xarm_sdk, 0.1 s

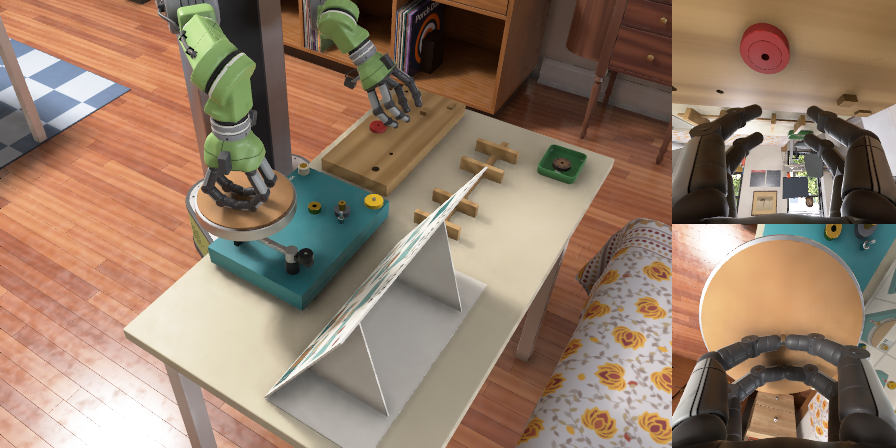R 692 -329 189, 0 0 -100, 69 72 -1, 2, tips 18 -9 131, 18 9 131, -18 6 129, -18 -6 129. L 495 159 86, 58 34 -74, -51 86 0, 49, tips 18 33 146, 18 -33 147, -18 -33 147, -18 33 147. Base. Camera 1499 -617 936, -62 37 -69, 52 86 -1
right.set_servo_cartesian([691.8, -328.9, 189.4, -179.7, 0.0, 136.3])
right.set_gripper_position(11)
right.move_thumb(18.4, -9.0, 130.9)
right.move_index(18.4, 8.6, 131.0)
right.move_middle(-18.4, 5.9, 129.1)
right.move_ring(-18.4, -5.9, 129.1)
left.set_servo_cartesian([495.3, 158.5, 85.6, -179.9, 42.2, -149.1])
left.set_gripper_position(332)
left.move_thumb(18.4, 32.6, 146.4)
left.move_index(18.4, -32.6, 146.6)
left.move_middle(-18.4, -32.8, 146.7)
left.move_ring(-18.4, 32.9, 146.7)
base.move(0.0, 0.0, 0.0)

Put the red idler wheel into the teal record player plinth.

right.set_servo_cartesian([691.5, -328.6, 191.3, -179.7, -0.1, 136.3])
right.set_gripper_position(0)
right.move_thumb(18.4, 0.3, 124.9)
right.move_index(18.4, -7.4, 119.1)
right.move_middle(-18.4, -6.6, 120.7)
right.move_ring(-18.4, 6.6, 120.7)
left.set_servo_cartesian([461.5, 127.5, 87.1, -180.0, 42.1, -150.7])
left.set_gripper_position(334)
left.move_thumb(18.4, 32.8, 146.4)
left.move_middle(-18.4, -33.1, 146.7)
left.move_ring(-18.4, 33.1, 146.7)
base.move(-0.1, -0.1, 0.0)
